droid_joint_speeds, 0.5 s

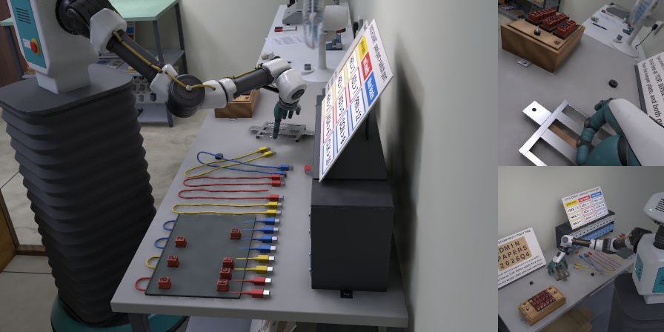R joints 19 45 72 78 -79 -45, 454 -442 868, -13 20 -97, 82 58 1, 71, tips 16 -4 125, 19 30 96, 4 135 117, -15 133 109, -38 123 85. Torso joints 402. Base. Camera -658 -1494 1570, 59 64 -48, 71 -70 -7

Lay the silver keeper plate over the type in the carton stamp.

[0.01, -0.03, -0.06, -0.02, 0.01, -0.05, 0.25, 0.000, 0.000, 0.000, 0.000, -0.001, -0.018, 0.000, 0.000, 0.000, 0.000, 0.000, 0.000, 0.000, 0.000, 0.000, 0.000, 0.000, 0.000, 0.000]
